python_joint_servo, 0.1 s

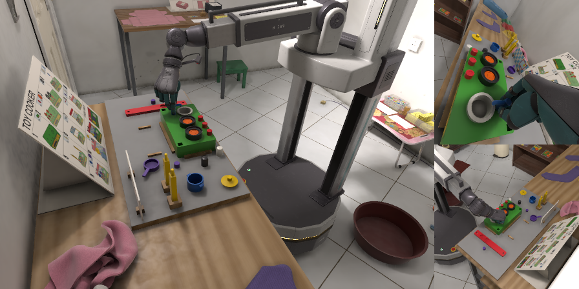R joints 20 83 83 36 -68 -73, 651 -102 930, 3 1 -100, 73 69 2, 2, tips 18 40 121, 25 63 123, 7 50 120, -8 29 64, -17 31 57. Torso joints 695. Base. Camera 1080 711 1473, -49 -62 -61, -80 59 4
arm.servo_j([0.347, 1.450, 0.083, 0.635, -1.179, -1.276])
arm.gripper.move(0.002)
arm.move_thumb(0.018, 0.040, 0.121)
arm.move_index(0.025, 0.063, 0.123)
arm.move_middle(0.007, 0.050, 0.120)
arm.move_ring(-0.008, 0.029, 0.064)
arm.move_little(-0.017, 0.031, 0.057)
torso.move(0.695)
base.move(0.000, 0.000, 0.000)

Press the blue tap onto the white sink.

arm.servo_j([0.347, 1.450, 0.084, 0.636, -1.177, -1.274])
arm.gripper.move(0.000)
arm.move_thumb(0.020, 0.069, 0.104)
arm.move_index(0.021, 0.043, 0.117)
arm.move_middle(0.005, 0.041, 0.114)
arm.move_ring(-0.008, 0.029, 0.063)
arm.move_little(-0.016, 0.031, 0.057)
